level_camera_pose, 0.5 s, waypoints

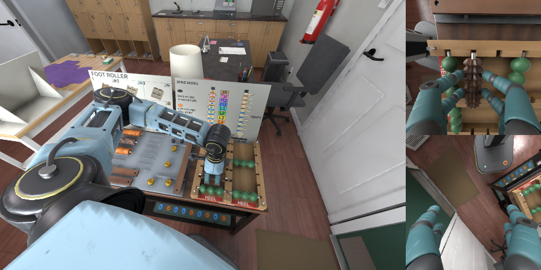R 396 288 -22, 0 100 0, -74 0 67, 112, tips 19 -66 131, 19 66 131, -19 66 131, -19 -66 131. L 38 532 255, -1 100 0, 16 0 99, 28, tips 19 22 130, 19 -22 131, -19 -23 131, -19 22 131. Base. Head 33 49. Camera 603, 0 75 66, 100 0 0
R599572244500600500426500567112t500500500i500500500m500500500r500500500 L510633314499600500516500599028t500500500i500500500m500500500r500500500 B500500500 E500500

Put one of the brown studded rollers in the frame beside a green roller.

L510638314500600500516500599013t500491498i501516494m501516495r501483494
